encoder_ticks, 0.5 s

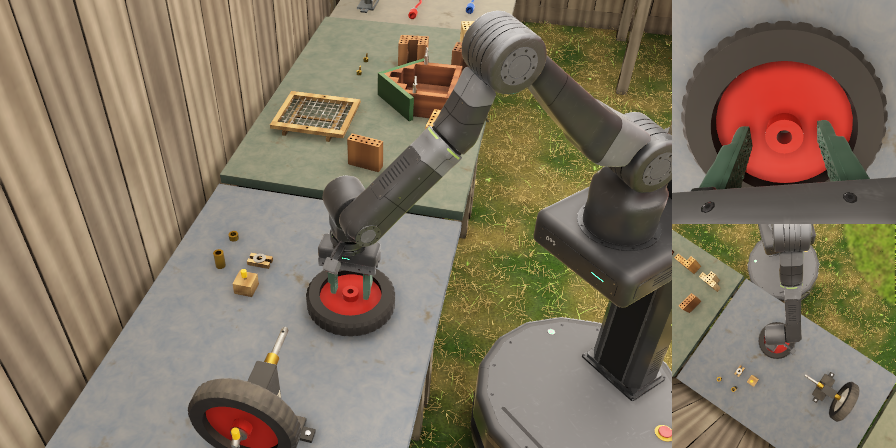R joints 12 56 75 0 49 126, 607 -180 47, 0 0 -100, 67 -74 0, 56. Torso joints 485. Camera 1122 668 1086, -38 -65 -66, -85 52 -3
2182,2689,2896,2049,2606,3483,56,485

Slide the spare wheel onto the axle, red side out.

2182,2696,2895,2050,2599,3482,16,485
